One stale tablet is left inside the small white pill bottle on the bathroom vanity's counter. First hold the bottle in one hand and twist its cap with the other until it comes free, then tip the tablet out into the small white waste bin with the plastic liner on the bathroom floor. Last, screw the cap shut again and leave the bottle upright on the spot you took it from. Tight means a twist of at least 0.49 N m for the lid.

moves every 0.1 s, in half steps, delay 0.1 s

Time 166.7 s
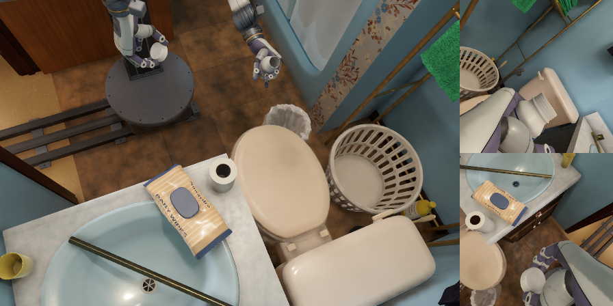C570 R468678376561576523447561441035t515521624i524571625m506570625r490543556l478542551e372623366 L548734395484513402405473512012t517491625i520459617m505470595r492475592l463433613e505724522

L583574552498474529500e486502501
L583574552498474529500e496500500
L583572552496474528500e504500497
L583572552496472528500e508502493
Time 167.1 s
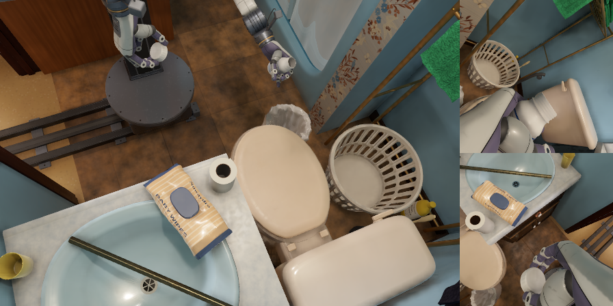C570 R468678376561576523447560441035t515521624i524571625m506570625r490543556l478542551e372622366 L564748405499509400411455496012t517491625i520459617m505470595r492475592l463433613e502725523

L583570552497472530500e515500490
L582572551497474530500
L579572547497474530500
L570572542498474529500
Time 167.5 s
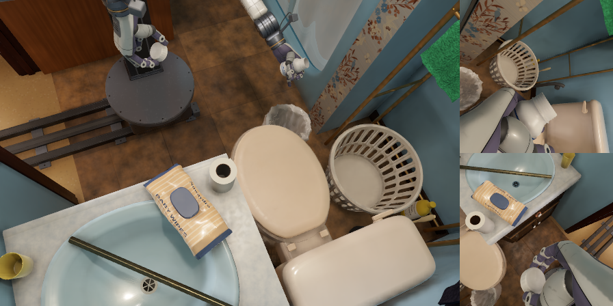C570 R468678376561576523447560441035t515521624i524571625m506570625r490543556l478542551e372622366 L581762415515508401423438483012t517491625i520459617m505470595r492475592l463433613e505724521

L557568529498472529500
L541568517499472531500
L523566503498472533500
L512562495496472532500
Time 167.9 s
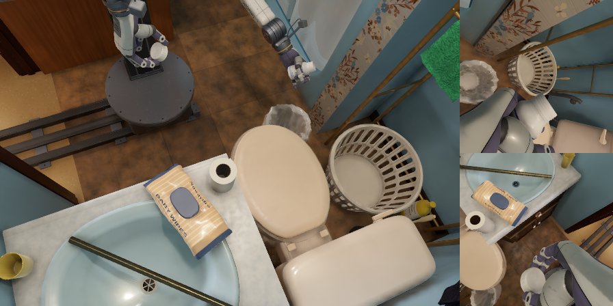C570 R468678376561576523446560441035t515521624i524571625m506570625r490543556l478542551e372622366 L592775420531510405441424473012t517491625i520459617m505470595r492475592l463433613e508726515

L502558488498474529500
L500550487498476524500
L499538488499482518500
L501524494500488513500
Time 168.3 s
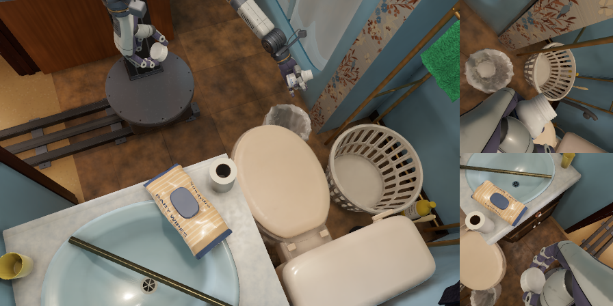C570 R468678376561576523446560441035t515521624i524571625m506570625r490543556l478542551e372622366 L593786418544515411460415466012t517491625i520459617m505470595r492475592l463433613e504730504

L499512497
hold
hold
L500498500502500501500
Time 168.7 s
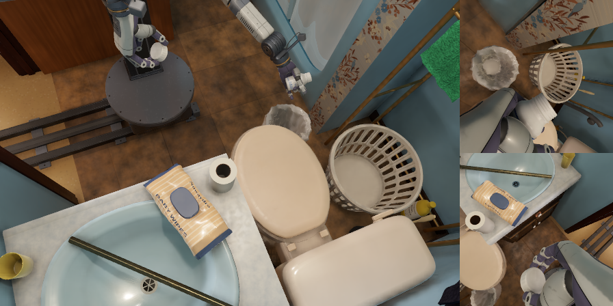C570 R468678376561576523447560441035t515521624i524571625m506570625r490543556l478542551e372622366 L593789418546517413466413465012t517491625i520459617m505470595r492475592l463433613e503731500

hold
hold
hold
R500502500 L500500500
R500506500e500506500 L500506500e497508496
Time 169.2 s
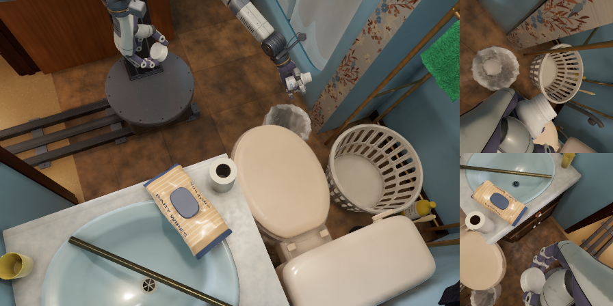C570 R468678376561576523447560441035t515521624i524571625m506570625r490543556l478542551e372622366 L593789418546518413466413464012t517491625i520459617m505470595r492475592l463433613e503731500

R500514500e499514502 L500514500e497516496
R500524500e499524502 L500524500e496526498
R500532500e499532502 L501532498e500534500
R500540500e500540500 L501540498e500542500
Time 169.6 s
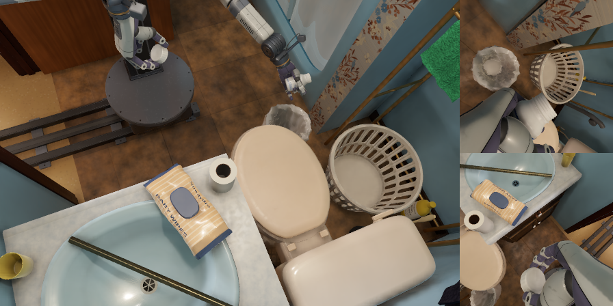C570 R468680376561576523447561441035t515521624i524571625m506570625r490543556l478542551e372625366 L593791418546518413466413464012t517491625i520459617m505470595r492475592l463433613e503734500

R500546500e500546500 L500546500e500546500
R500554500e500552500 L500554500e499548497
R500560500e499554497 L500558500e500548496
R500556500e499552497 L500556500e502548496
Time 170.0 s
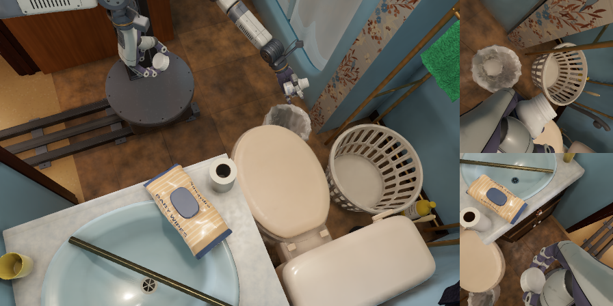C570 R468689376561576523447560441035t515521624i524571625m506570625r490543556l478542551e372633365 L593800418546518413466413464012t517491625i520459617m505470595r492475592l463433613e503742499

R500550500e500548500 L499550502e500546500
R500546500e500546500 L499546502e499546502
R499546502e500546500 L500546500e500546500
R500544500e500546500 L500544500e500548500
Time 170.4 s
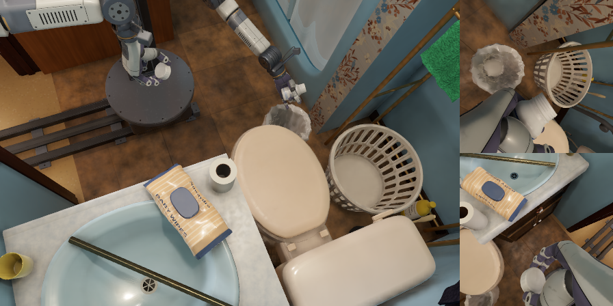C570 R468699376561576523447560441035t515521624i524571625m506570625r490543556l478542551e372643365 L593810418546518413466413464012t517491625i520459617m505470595r492475592l463433613e503751499

R500546500e500546500 L500544500e500548500
R500544500e499546502 L500544500e499546502
R499548502e498548499 L500548500e500546500
R500546500e498546499 L500546500e500546500
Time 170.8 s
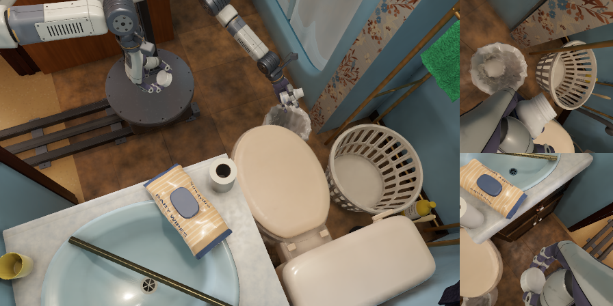C570 R468708376561576523447560441035t515521624i524571625m506570625r490543556l478542551e372652365 L593819418546518413466413464012t517491625i520459617m505470595r492475592l463433613e503760499

R498546499e500546500 L500544500e499546502
R498546499e500546500 L500546500e500546500
R500546500e500546500 L500548500e500546500
R500546500e500546500 L500546500e500546500
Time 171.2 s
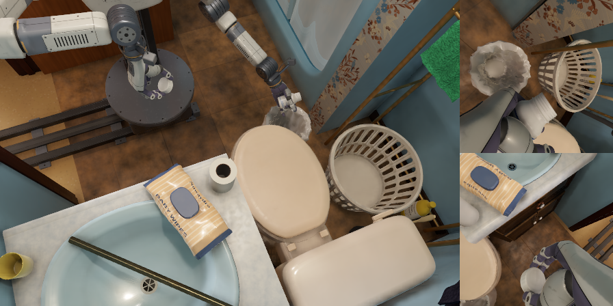C570 R468717376561576523446560441035t515521624i524571625m506570625r490543556l478542551e372661365 L593828418546518413466413464012t517491625i520459617m505470595r492475592l463433613e503769499

R500544500e500546500 L500542500e499546502
R500546500e500546500 L500544500e499546502
R500546500e500546500 L500546500e499548502
R500548500e500548500 L500548500e500548500
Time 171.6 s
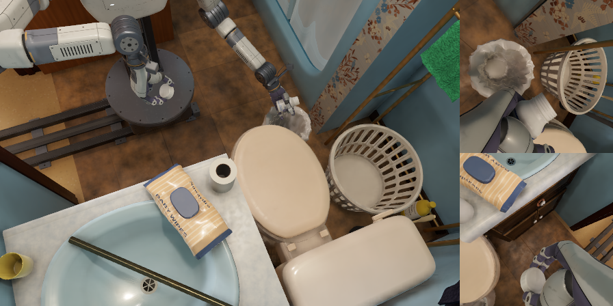C570 R468726376561576523447560441035t515521624i524571625m506570625r490543556l478542551e372670365 L593837418546518413466413464012t517491625i520459617m505470595r492475592l463433613e503778499

R500546500e500548500 L500548500e500548500
R500548500e500548500 L500548500e500548500
R500548500e500548500 L498546499e500548500
R500546500e500546500 L500544500e499548502
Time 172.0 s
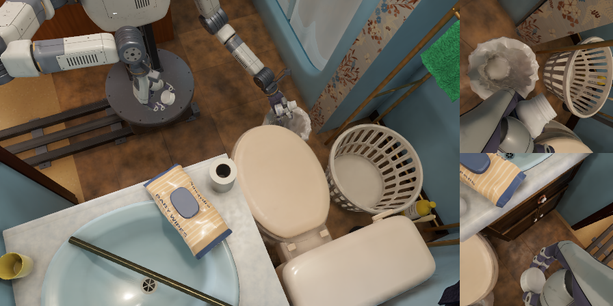C570 R468735376561576523447560441035t515521624i524571625m506570625r490543556l478542551e372679365 L593846418546518413466413464012t517491625i520459617m505470595r492475592l463433613e503787499

R500546500e500548500 L500546500e499548502
R500548500e500548500 L500550500e500548500
R500548500e500548500 L500548500e500548500
R500550500e500548500 L500548500e500548500
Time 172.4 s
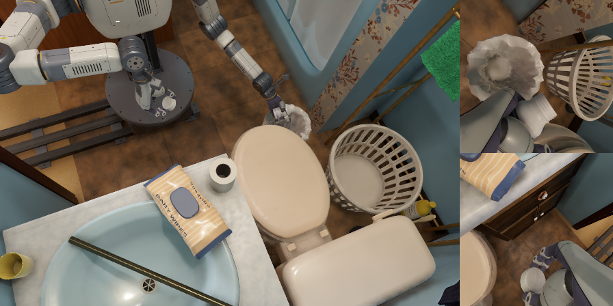C570 R468744376561576523447560441035t515521624i524571625m506570625r490543556l478542551e372688365 L593855418546518413466413464012t517491625i520459617m505470595r492475592l463433613e503797499

R499550502e500550500 L500548500e500548500
R500546500e500548500 L499548502e499548502
R500540500e499544502 L500540500e498548504
R500532500e499538502 L500532500e497544505
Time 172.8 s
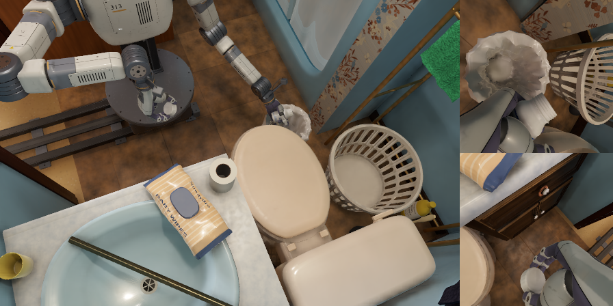C570 R468754376561576523447560441035t515521624i524571625m506570625r490543556l478542551e372697365 L593864418546518413466413464012t517491625i520459617m505470595r492475592l463433613e503806499

R500522500e499528502 L500522500e498532504
R500512500 L500512500e499516502
hold
hold
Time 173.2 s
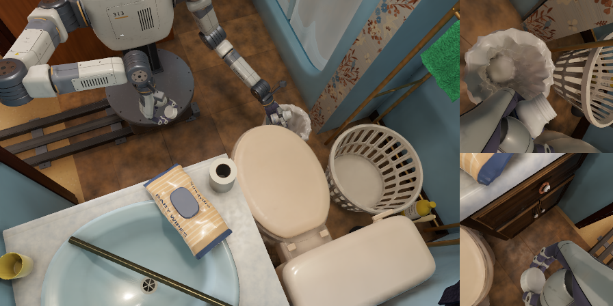C570 R468758376561576523447561441035t515521624i524571625m506570625r490543556l478542551e372703366 L593869418546518413466413464012t517491625i520459617m505470595r492475592l463433613e503812500

hold
L500502500487496525500
L500500500473490549500
L501502503464484571500e557478524
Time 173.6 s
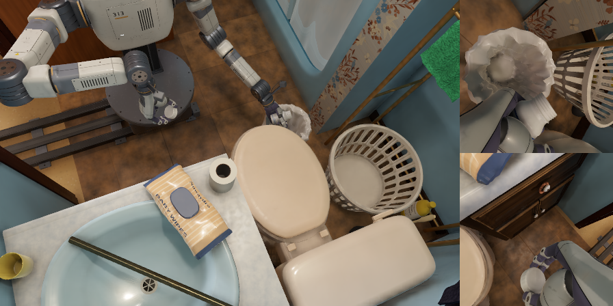C570 R468759376561576523447561441035t515521624i524571625m506570625r490543556l478542551e372703366 L593869418546517413470411466012t517491625i520459617m505470595r492475592l463433613e504812500

L499502502458484582500e548482508
L500500500454484589500
Rt504536487i497480494 L501498498452484590500
L501498498453484586500
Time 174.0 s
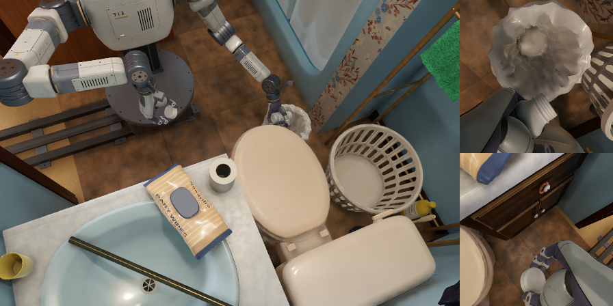C570 R468759376561576523447561441035t515521624i524571625m506570625r490543556l478542551e372703366 L593870418547518413521403491012t517491625i520459617m505470595r492475592l463433613e513808503

L501492494456484577500t498497499i500504498l497502500
L500488491467488557500t498498499i500503498l492503499
L502486488478492536500t498499500i500503499r501504493l488503499
L502490488491496513500t498497501l485500499
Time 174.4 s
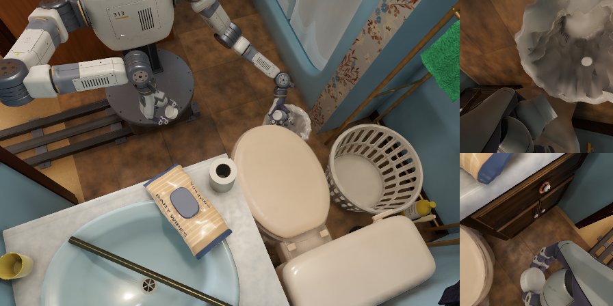C570 R468759376561576523446560441035t516521624i524571625m506570625r490543556l478542551e372703366 L593871419546518413564425518013t517492625i520459617m505470595r492475592l473432613e520807497

L501496489504500493500t498494502m500504492l485495499
L500498491521506461500t499489502l485493499
L499498490537512431500
L495502488547516412500
